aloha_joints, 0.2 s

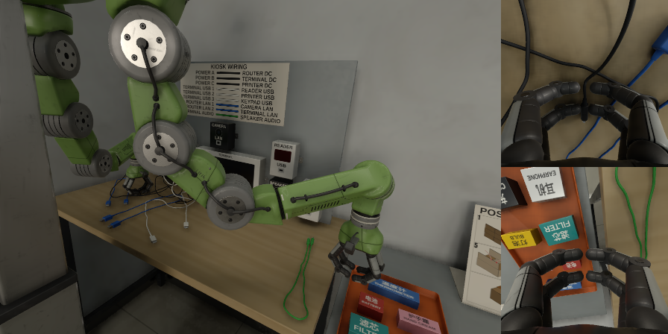R joints 57 6 30 71 133 133 -5, 339 -574 922, 5 0 -100, 17 99 0, 3, tips 19 -9 131, 18 10 130, -18 9 131, -18 -9 130. L joints 27 13 5 80 138 119 97, 469 406 848, 1 5 -100, -97 26 0, 12, tips 18 14 130, 18 -14 130, -18 -12 131, -18 13 130. Torso joints 816. Base. Camera -247 -581 1336, 85 46 -28, 49 -87 6
[0.474, 0.226, 0.090, 1.403, 2.403, 2.072, 1.701, 0.10, 0.018, 0.014, 0.130, 0.018, -0.014, 0.130, -0.018, -0.012, 0.131, -0.018, 0.013, 0.130, 0.991, 0.106, 0.520, 1.240, 2.323, 2.323, -0.094, 0.02, 0.019, -0.009, 0.131, 0.018, 0.010, 0.130, -0.018, 0.009, 0.131, -0.018, -0.009, 0.130, 0.816, 0.000, 0.000, 0.000]

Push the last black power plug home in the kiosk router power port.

[0.474, 0.224, 0.087, 1.401, 2.405, 2.064, 1.705, 0.05, 0.018, 0.011, 0.130, 0.018, -0.010, 0.131, -0.018, -0.010, 0.130, -0.018, 0.011, 0.131, 0.990, 0.106, 0.521, 1.241, 2.322, 2.324, -0.094, 0.02, 0.019, -0.010, 0.130, 0.018, 0.010, 0.130, -0.018, 0.009, 0.130, -0.018, -0.010, 0.130, 0.816, 0.000, 0.000, 0.000]
